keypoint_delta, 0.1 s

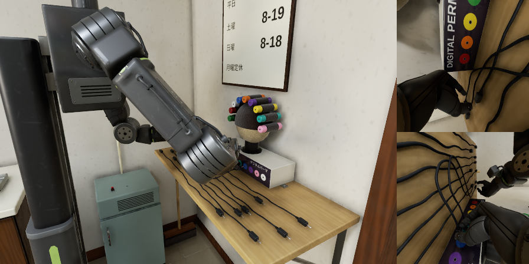R 147 406 821, 61 73 31, -45 0 89, 2, tips 12 29 105, 13 49 106, 6 38 53, -8 35 47, -19 35 43. L 28 401 1035, -32 73 60, -88 0 -48, 9, tips 12 -24 105, 13 -54 105, 5 -37 62, -8 -34 56, -18 -33 50. Base. Camera 444, -1 29 96, 100 2 0

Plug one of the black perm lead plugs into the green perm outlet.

R503501500497501506501500497t502513496i502487495m500500500r500500500l500500501 L499500500497499497505499502t500500500i500500500m500500500r500500499l500500500 B500500500
